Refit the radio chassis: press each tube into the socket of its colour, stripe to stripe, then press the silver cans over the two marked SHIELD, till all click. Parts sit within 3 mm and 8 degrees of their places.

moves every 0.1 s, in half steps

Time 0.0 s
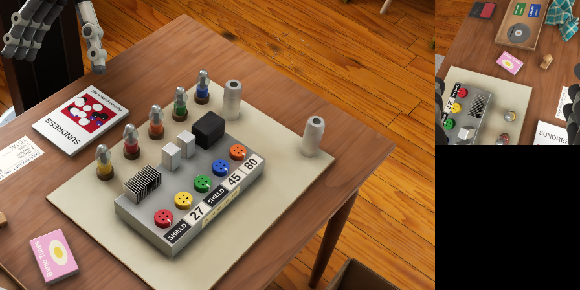C549 R435689466487573433411522541152t500408676i530590678m500590678r470590678e415565571

hold
Ri500503499r500503499
Ri500513494r500513494
Ri500520490r500520490
Ri500528482r500528482
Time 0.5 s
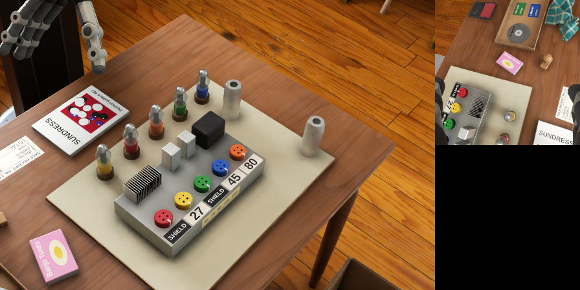C549 R435689466487573433411522541152t500408676i530605672m500590678r470605672e415565571

Ri500522485r500522485
Ri500515489r500515489
Ri500508494r500508494
hold
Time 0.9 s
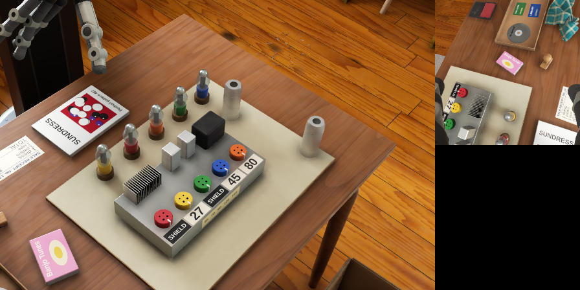C549 R435689466487573433411522541152t500407676i530624657m500590678r470624657e415565571

Rt500501500m500499500
R500508503502502496500t500509500m500491500
R502522506505508490500t500512500m500488500
R503540513511514482500t500511500m500489500
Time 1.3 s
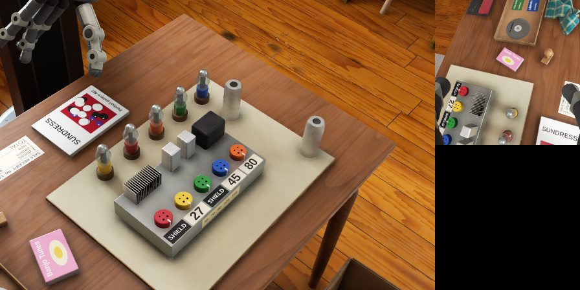C549 R435693467488576436415526545140t500417677i530624658m500580679r470624658e416565570

R506558519516520473500t500509499m500490499
R506570524519528467500t500508499m500489499
R506578532525532465500t500507500m500489500
R508574533525532468500t500507500m500488500
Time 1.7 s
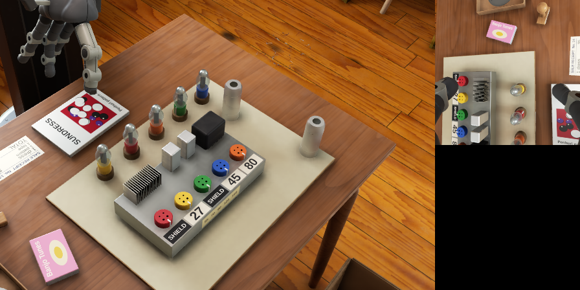C549 R437709473496587450435536567118t500425676i530623658m500567678r470623658e420568563

R508564533523532472500t500507500m500488500
R505558533523530475500t500507500m500495500
R502552530523526477500t500508500m500495500
R504546529521524482500t500508500
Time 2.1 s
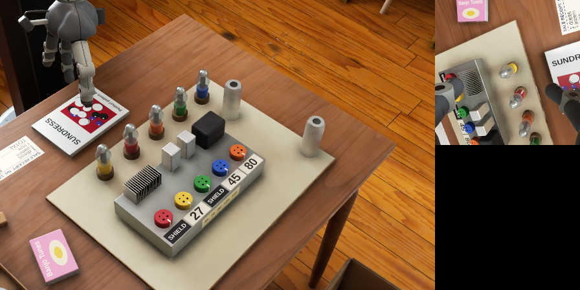C549 R439721480503594465459533585102t500433676i530623658m500559678r470623658e419571553

R504544529520524483500t500509500
R504544531522526483500t500502500i500500499m500492500r500500499
R503546537527530482500t500511500i500498502m500476498r500498502
R502548538528534481500t500502500i500502498m500501500r500502498
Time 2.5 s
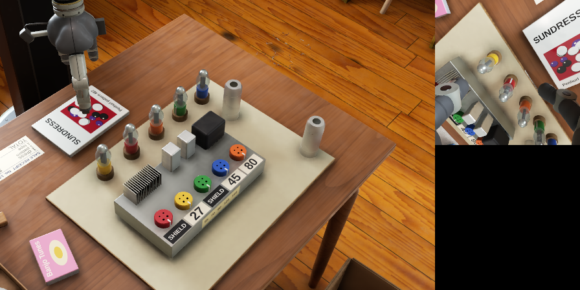C549 R440731488510598481484521597081t500441676i530620661m500545678r470620661e410575541

R502546541528534483500m500503500
R504540541528534486500t500499500m500513501
R502530533525526489500i500504496r500504496
R500520521517516493500m500504500
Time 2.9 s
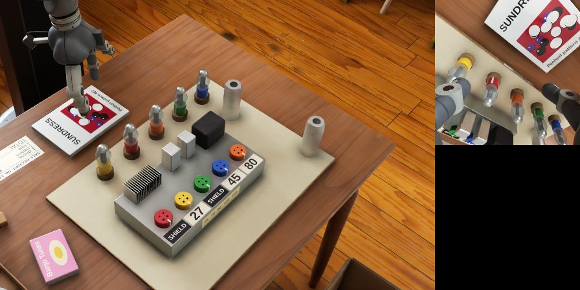C549 R440739496516599496508502600091t500441676i530622659m500555678r470622659e400581530

R499510511507508496500
Ri500504496r500504496
R501500502500500500500r500503497
hold
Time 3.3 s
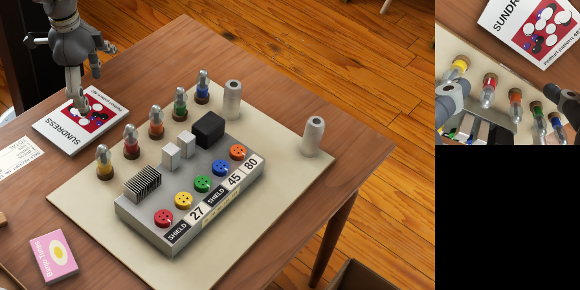C549 R441740497517598498511500599092t500441676i530622660m500557678r470621660e398583529

R499500496t500504500i500503497m500496500
R501500483t500511500m500488500
R504500465502498499500e494512487
R502492442501494492500t500509500m500488500e462520481
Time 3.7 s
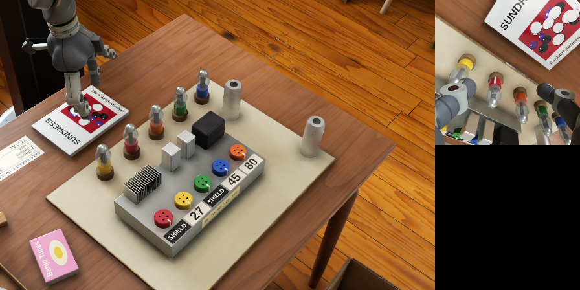C549 R441740492519598499509500600074t500449676i530621660m500547678r470621660e397584527

R501484425501490483500t500511500m500488500e421532474
R498492413500486476500t500511500m500488500
R499510411499484472500t500512500m500488500
R503528425499486474500t500511500m500494500e392596453
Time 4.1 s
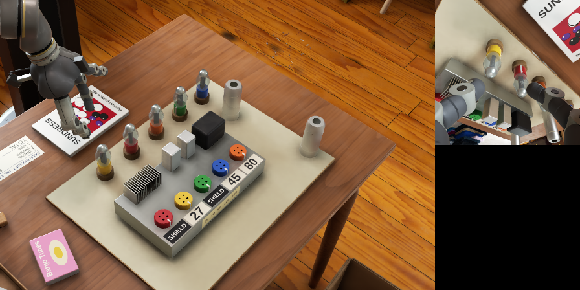C549 R441740473535594502498499600049t500461677i530621660m500533678r470621660e377596519

R508538448498490480500t500506500m500496500e412596460
R512538474497494487500t500502499m500498499e445574471
R513532494498498494500t500506498i500502498m500491498r500502498e474548480
R510520502t500503499i500505496m500499500r500505496
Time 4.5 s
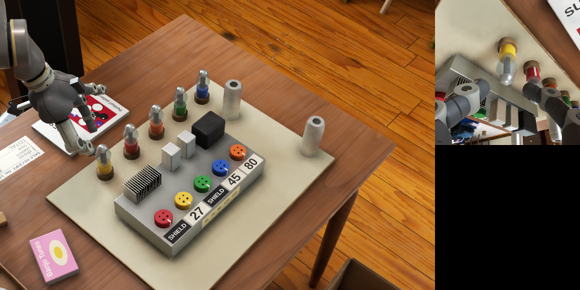C549 R444747468543590503494500600038t500466676i530620661m500528677r470620661e364613512

R504506502t500502500
hold
hold
R507514502e499514493
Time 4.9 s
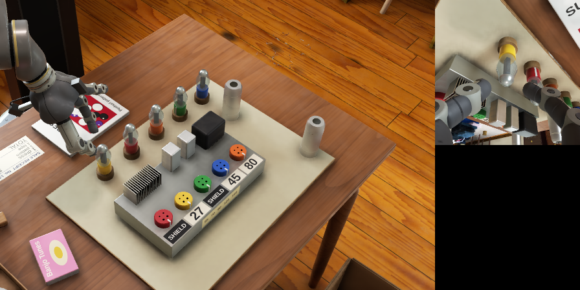C549 R444748468542590502494500600039t500467676i530623658m500530678r470624658e364613512

R514528501e497530484
R517534501e498536480
R517534501t500504500i500501499m500496500r500501499e500534482
R514528501t500512500m500488500e504526486
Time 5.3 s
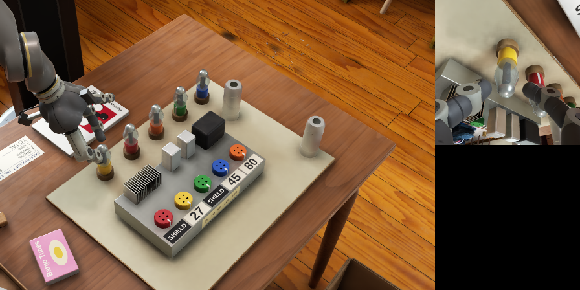C549 R448755468543590503494500600036t500469676i530623658m500529678r470623658e363621508

R508516501t500512500m500488500e508512491
R503506500t500505500m500497500e505502496
R500502500t500507497i500500499m500488495r500500499e502500499
Rt500517492i500497502m500471486r500497502e502502499
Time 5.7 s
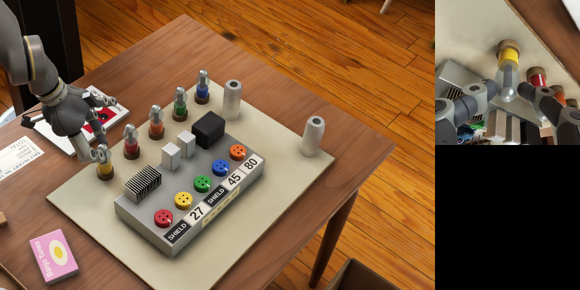C549 R449757468543590502494500600024t500475676i530621660m500522678r470621660e364622507

Rt500527487i500494505m500458477r500494505
R500496500i500494505r500493505
R500478500t500527488i500495504m500459478r500495504
R503458500500504500500i500495503r500496503
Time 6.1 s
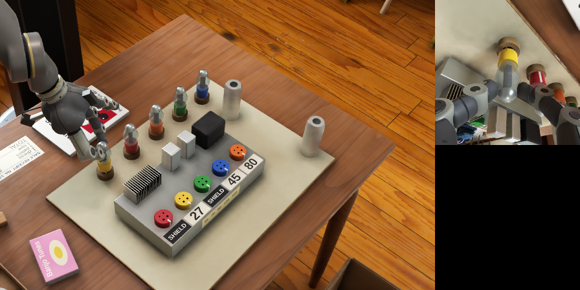C549 R449753468543590502495500600021t500477675i530613667m500521677r470610669e364621507

R514440495500518500500i500496503r500499501
R528428486500532500500
R538432483500548500500i500496503r500499501
R539442481500560500500i500498501
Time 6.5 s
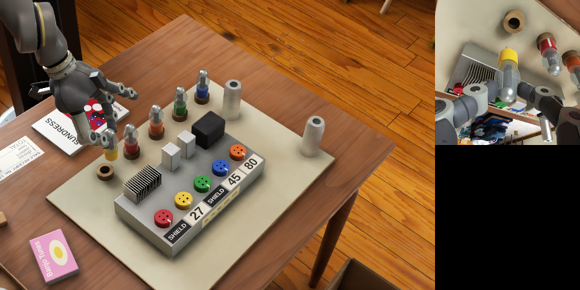C549 R455739465541590489524500597021t500477675i530608670m500521677r470609670e372606513

R539452484500560500500
R539458484500558500500
R537466481500552500500i500498501
R534474481498542501500i500496503r500501499
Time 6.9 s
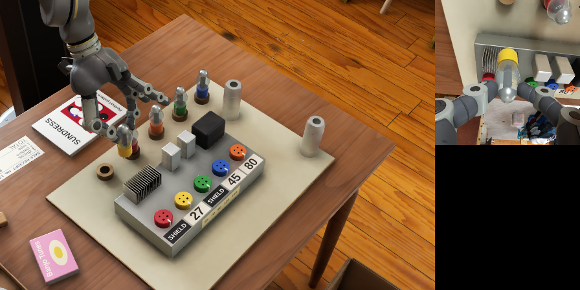C549 R463731461534590474562500578021t500477675i530607671m500521677r470607671e397589521

R531482484498538501500e592474531
R532484485500536500500e587482530
R534486484500538500500i500503498e592486531
R534490484498536501500e592492531
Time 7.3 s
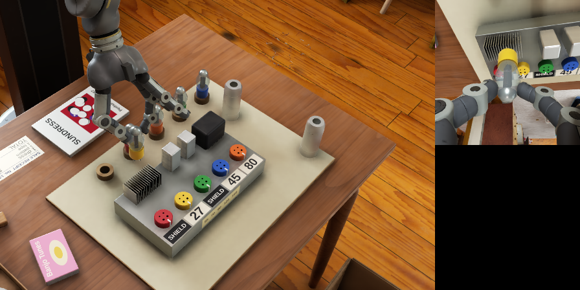C549 R470727457525590465581500558021t500477675i530605672m500521677r470603673e416585527

R532494485500534503500e587498530
R532494482501534502500
R537498481500538500500
R542500479498544501500e589520526
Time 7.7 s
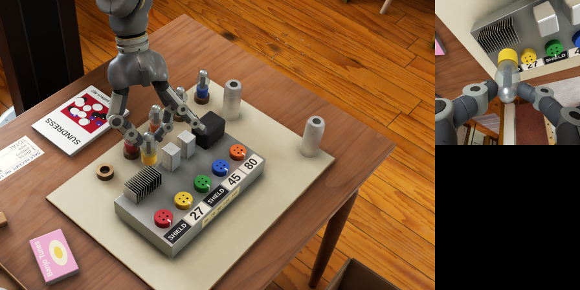C549 R478727452514591460594500533021t500477675i530605672m500521677r470603673e435586533

R548500476498548501500e582528518
R551508471500556503500
R557516465500562503500
R562532467498556501500
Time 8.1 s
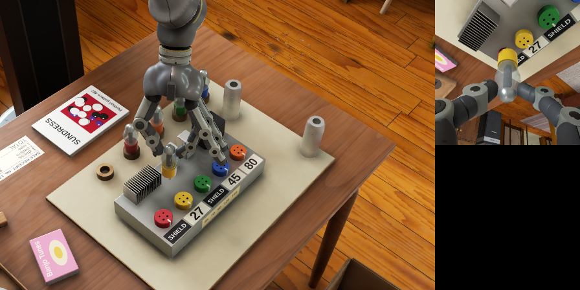C549 R490729445495591458599501490021t500477675i530605672m500521677r470603673e454595535

R554546471498546501500
R532552482500528500500
R512546492500510500500
R502526499499502498500
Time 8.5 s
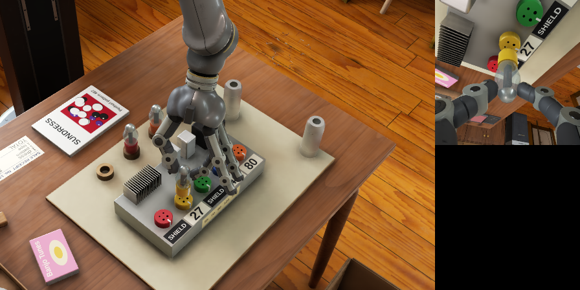C549 R496739442487591460596501472021t500477675i530605672m500521677r470603673e466609532

R498508501499500498500
R498502501
hold
hold
R500504503499498498500
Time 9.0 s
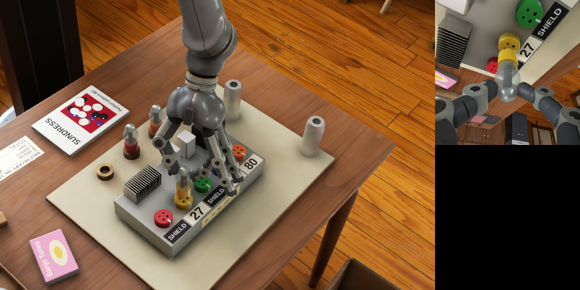C549 R496739442488591459596501472021t500477675i530605672m500521677r470603673e466610532

R503506503
R501508502499498498500
R500510500
R500512500
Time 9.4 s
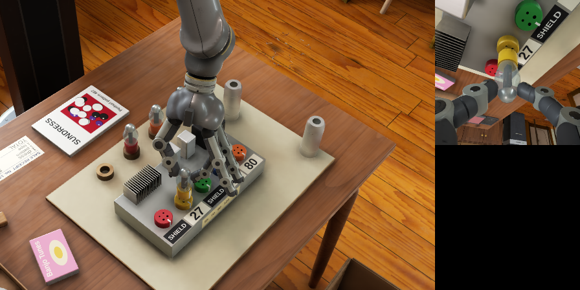C549 R496741442489590458596499473021t500477675i530605672m500521677r470603673e467611532

R500510500
R500510500
R500508500
R500506500
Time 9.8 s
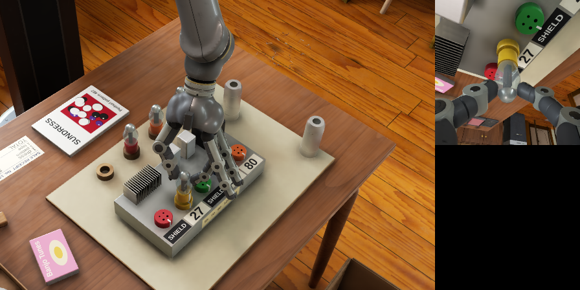C549 R496744442489590458596499473021t500477675i530605672m500521677r470603673e468612532

hold
hold
R500510500
R500522500
